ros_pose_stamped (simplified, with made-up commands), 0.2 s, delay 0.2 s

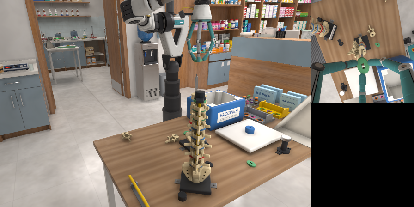R 628 -362 417, 0 -1 -100, -63 77 -1, 27, tips 0 -19 200, 18 10 200, -18 11 200. Base. Camera 1259 -1007 566, -78 52 -36, 56 83 -3
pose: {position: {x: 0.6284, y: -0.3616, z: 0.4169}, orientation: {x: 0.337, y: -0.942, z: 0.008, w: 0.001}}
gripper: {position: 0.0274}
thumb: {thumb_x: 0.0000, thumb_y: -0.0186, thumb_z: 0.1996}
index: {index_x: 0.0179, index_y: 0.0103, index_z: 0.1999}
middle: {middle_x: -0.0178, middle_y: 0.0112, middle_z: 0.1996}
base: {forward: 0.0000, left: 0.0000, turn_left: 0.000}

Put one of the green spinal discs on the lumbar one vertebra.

pose: {position: {x: 0.6304, y: -0.3670, z: 0.3858}, orientation: {x: 0.337, y: -0.942, z: 0.001, w: 0.003}}
gripper: {position: 0.0124}
thumb: {thumb_x: 0.0000, thumb_y: -0.0144, thumb_z: 0.1986}
index: {index_x: 0.0082, index_y: 0.0045, index_z: 0.1969}
middle: {middle_x: -0.0121, middle_y: 0.0089, middle_z: 0.1982}
